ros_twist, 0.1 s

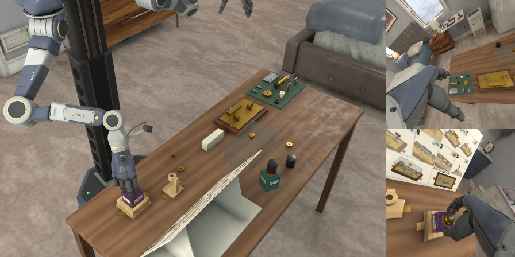R 523 -219 100, 0 -1 -100, 92 -40 0, 38, tips 15 20 124, 24 74 125, 6 74 125, -10 41 66, -22 40 59. L 261 500 425, 0 0 -100, -82 -57 0, 96, tips 15 12 123, 21 -106 124, 4 -106 125, -13 -107 122, -28 -104 102. Base. Camera 1295 -602 1091, -57 49 -66, 65 76 0

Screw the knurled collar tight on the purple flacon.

right_twist: {linear: {x: -0.009, y: 0.003, z: -0.005}, angular: {x: 0.03, y: 0.01, z: 2.04}}
right_gripper: {position: 0.038}
right_thumb: {thumb_x: 0.000, thumb_y: 0.000, thumb_z: 0.000}
right_index: {index_x: 0.000, index_y: 0.000, index_z: 0.000}
right_middle: {middle_x: 0.000, middle_y: 0.000, middle_z: 0.000}
right_ring: {ring_x: 0.000, ring_y: 0.000, ring_z: 0.000}
right_little: {little_x: 0.000, little_y: 0.000, little_z: 0.000}
left_twist: {linear: {x: -0.001, y: -0.004, z: 0.002}, angular: {x: 0.00, y: 0.00, z: 0.00}}
left_gripper: {position: 0.096}
left_thumb: {thumb_x: 0.000, thumb_y: 0.000, thumb_z: 0.000}
left_index: {index_x: 0.000, index_y: 0.000, index_z: 0.000}
left_middle: {middle_x: 0.000, middle_y: 0.000, middle_z: 0.000}
left_ring: {ring_x: 0.000, ring_y: 0.000, ring_z: 0.000}
left_little: {little_x: 0.000, little_y: 0.000, little_z: 0.000}
cmd_vel: {linear: {x: 0.000, y: 0.000}, angular: {z: 0.00}}
